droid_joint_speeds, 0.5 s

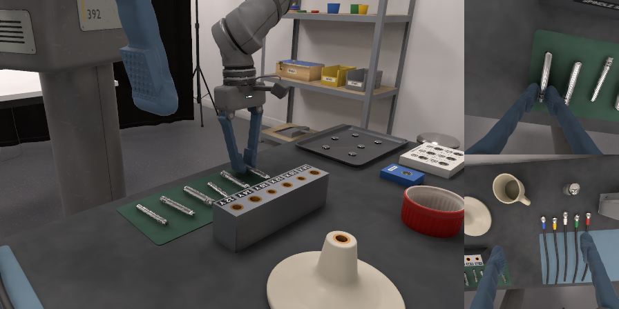R joints 90 -11 70 98 31 142 58, 449 -511 273, 0 0 -100, -37 -93 0, 124. L joints 97 18 -120 121 -125 72 -120, 378 20 23, 9 -5 -99, -46 -89 0, 10. Camera 598 -641 325, -32 87 -37, 94 35 1

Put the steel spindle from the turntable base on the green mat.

[0.00, 0.00, 0.00, 0.00, 0.00, 0.00, 0.00, 0.00, -0.01, 0.00, -0.01, -0.01, -0.01, -0.01, 0.00, 0.80]
